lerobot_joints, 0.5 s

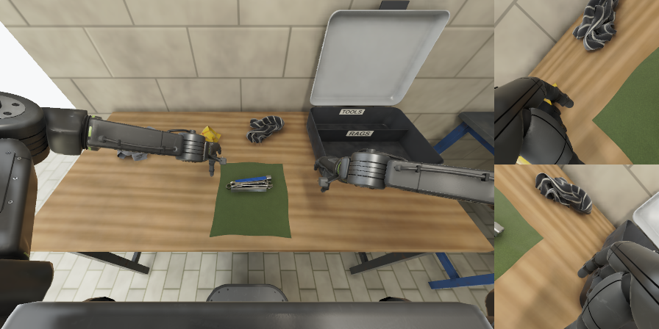R joints 88 70 -110 132 37 -60 76, 446 -230 123, 1 0 -100, 100 8 1, 46, tips 14 0 104, 12 81 105, 5 37 62, -9 33 56, -18 32 50. L joints 98 36 -125 108 42 -49 89, 535 112 93, 0 0 -100, -99 17 0, 61, tips 12 10 103, 13 -89 104, 6 -37 62, -8 -34 55, -18 -33 50. Torso joints 760. Base. Head 0 52. Camera 129 -1 603, 61 0 -79, 0 -100 0
{"right_j1.pos": 88.5, "right_j2.pos": 69.7, "right_j3.pos": -110.4, "right_j4.pos": 132.0, "right_j5.pos": 36.8, "right_j6.pos": -59.6, "right_j7.pos": 75.5, "right_grip.pos": 57, "right_thumb_x.pos": 14.1, "right_thumb_y.pos": 0.3, "right_thumb_z.pos": 104.2, "right_index_x.pos": 11.9, "right_index_y.pos": 80.6, "right_index_z.pos": 104.7, "right_middle_x.pos": 5.1, "right_middle_y.pos": 37.0, "right_middle_z.pos": 62.1, "right_ring_x.pos": -8.6, "right_ring_y.pos": 33.4, "right_ring_z.pos": 55.7, "right_little_x.pos": -18.2, "right_little_y.pos": 32.4, "right_little_z.pos": 49.8, "left_j1.pos": 97.8, "left_j2.pos": 35.7, "left_j3.pos": -124.6, "left_j4.pos": 108.3, "left_j5.pos": 42.2, "left_j6.pos": -49.4, "left_j7.pos": 88.6, "left_grip.pos": 75, "left_thumb_x.pos": 12.4, "left_thumb_y.pos": 10.4, "left_thumb_z.pos": 103.0, "left_index_x.pos": 13.0, "left_index_y.pos": -88.9, "left_index_z.pos": 103.6, "left_middle_x.pos": 5.6, "left_middle_y.pos": -36.9, "left_middle_z.pos": 61.8, "left_ring_x.pos": -8.2, "left_ring_y.pos": -33.6, "left_ring_z.pos": 55.5, "left_little_x.pos": -18.2, "left_little_y.pos": -33.0, "left_little_z.pos": 49.8, "t1.pos": 760.0, "forward.pos": 0.0, "left.pos": 0.0, "turn_left.pos": 0.0, "pan.pos": 0.0, "tilt.pos": 52.0}

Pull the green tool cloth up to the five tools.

{"right_j1.pos": 88.6, "right_j2.pos": 69.4, "right_j3.pos": -110.4, "right_j4.pos": 131.8, "right_j5.pos": 37.2, "right_j6.pos": -59.2, "right_j7.pos": 74.8, "right_grip.pos": 75, "right_thumb_x.pos": 13.2, "right_thumb_y.pos": -9.4, "right_thumb_z.pos": 103.6, "right_index_x.pos": 12.8, "right_index_y.pos": 87.4, "right_index_z.pos": 104.3, "right_middle_x.pos": 5.1, "right_middle_y.pos": 37.0, "right_middle_z.pos": 62.2, "right_ring_x.pos": -8.7, "right_ring_y.pos": 34.1, "right_ring_z.pos": 54.9, "right_little_x.pos": -17.7, "right_little_y.pos": 32.4, "right_little_z.pos": 49.2, "left_j1.pos": 97.9, "left_j2.pos": 35.7, "left_j3.pos": -124.7, "left_j4.pos": 108.1, "left_j5.pos": 42.3, "left_j6.pos": -48.7, "left_j7.pos": 87.9, "left_grip.pos": 74, "left_thumb_x.pos": 12.4, "left_thumb_y.pos": 8.9, "left_thumb_z.pos": 103.5, "left_index_x.pos": 13.0, "left_index_y.pos": -87.5, "left_index_z.pos": 104.1, "left_middle_x.pos": 5.6, "left_middle_y.pos": -36.9, "left_middle_z.pos": 61.9, "left_ring_x.pos": -8.2, "left_ring_y.pos": -33.7, "left_ring_z.pos": 55.3, "left_little_x.pos": -18.0, "left_little_y.pos": -33.3, "left_little_z.pos": 49.0, "t1.pos": 760.0, "forward.pos": 0.0, "left.pos": 0.0, "turn_left.pos": 0.0, "pan.pos": 0.0, "tilt.pos": 51.9}
